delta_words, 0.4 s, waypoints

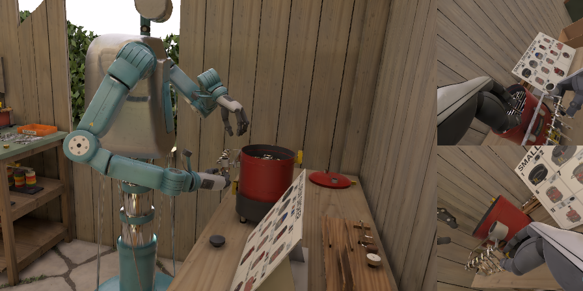R 29 420 1138, 21 4 98, 93 31 -21, 13, tips 15 33 124, 21 61 126, 4 61 126. L 76 290 1207, 19 97 -12, -74 22 64, 21, tips 15 -29 125, 21 -64 125, 4 -65 125. Base. Camera 1401, 2 27 96, 100 -6 0

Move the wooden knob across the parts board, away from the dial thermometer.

R left 10 near 26 open 1t500498500i500502500m500502500 L right 0 close 1t500500499i500500500m500500500 B500500500
